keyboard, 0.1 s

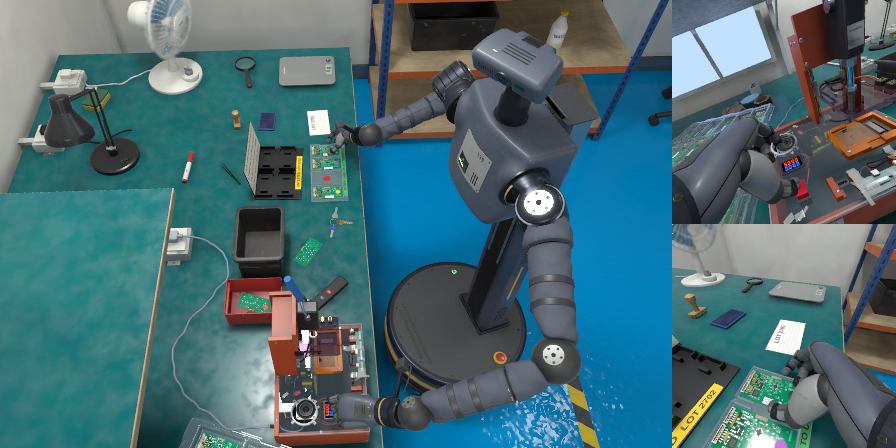R -28 1512 1447, -58 82 -3, -7 -1 100, 25, tips 15 19 124, 15 75 125, 6 43 74, -10 40 66, -22 40 58. L 12 1394 489, -26 91 33, 97 26 4, 27, tips 15 -18 125, 15 -76 126, 6 -43 74, -10 -40 66, -21 -39 59. Base. Camera 1542, 0 81 59, 100 0 0

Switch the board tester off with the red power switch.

R> r7 w1
